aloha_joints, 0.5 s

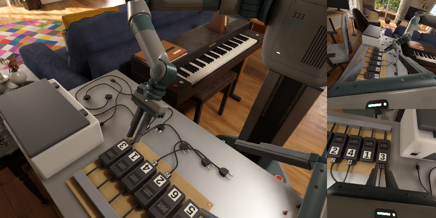R joints 88 54 -116 120 -142 60 87, 629 -295 46, 55 -1 -83, -1 -100 0, 24. L joints 64 29 -38 81 -74 82 -26, 696 66 309, -2 -88 -48, -93 -16 34, 128. Torso joints 707. Camera 913 102 647, -54 -49 -69, -70 71 4
[1.119, 0.501, -0.658, 1.413, -1.285, 1.427, -0.448, 1.00, 1.544, 0.947, -2.019, 2.101, -2.484, 1.054, 1.517, 0.19, 0.707]

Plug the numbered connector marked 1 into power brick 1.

[1.116, 0.501, -0.658, 1.412, -1.285, 1.427, -0.451, 1.00, 1.577, 1.169, -2.067, 2.346, -2.582, 1.030, 1.406, 0.19, 0.708]
